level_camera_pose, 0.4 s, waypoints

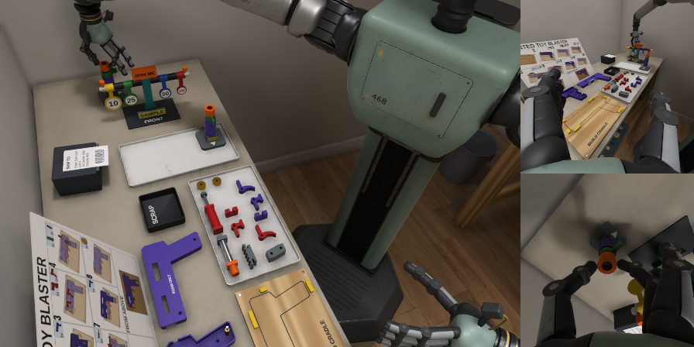R -443 755 1089, -1 100 4, 98 1 -21, 29, tips 0 -25 143, 23 81 144, 0 22 145, -23 79 144. L 295 650 288, -86 7 50, 51 10 85, 126, tips 0 76 145, 23 -74 147, 0 -74 147, -23 -74 147. Base. Camera 893, 5 75 65, 100 -7 0
R389689522499600504598501479029t500500500i500500500m500500500r500500500 L574663322414507550551510585126t500500500i500500500m500500500r500500500 B500500500

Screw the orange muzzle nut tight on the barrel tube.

R390689522500600504584498555040t500495501i500520487m500506501r500520487
